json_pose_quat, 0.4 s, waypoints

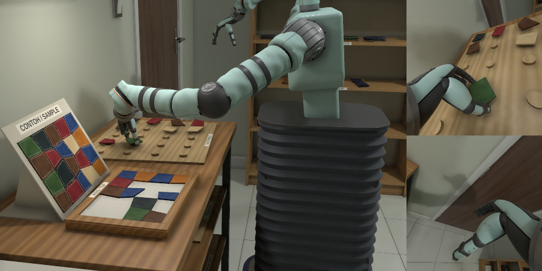R 361 -376 274, 0 0 -100, 91 -42 0, 81, tips 13 -10 103, 18 89 104, 3 90 105. L 570 209 29, -20 -19 -96, -71 70 1, 34, tips 13 -6 104, 13 -69 105, 5 -37 59. Base. Camera 88 1537 486, 18 -94 -30, -98 -18 0
{"right": {"position": [0.361, -0.376, 0.274], "rotation": [0.000, -0.843, -0.538, -0.001], "gripper": 0.081, "thumb": [0.013, -0.010, 0.103], "index": [0.018, 0.089, 0.104], "middle": [0.003, 0.090, 0.105]}, "left": {"position": [0.570, 0.209, 0.029], "rotation": [0.128, 0.384, -0.913, 0.050], "gripper": 0.034, "thumb": [0.013, -0.006, 0.104], "index": [0.013, -0.069, 0.105], "middle": [0.005, -0.037, 0.059]}, "base": [0.000, 0.000, 0.000]}

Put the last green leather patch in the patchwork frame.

{"left": {"position": [0.561, 0.267, 0.063], "rotation": [0.101, 0.515, -0.849, 0.061], "gripper": 0.019, "thumb": [0.014, -0.014, 0.104], "index": [0.014, -0.063, 0.105], "middle": [0.005, -0.037, 0.055]}}
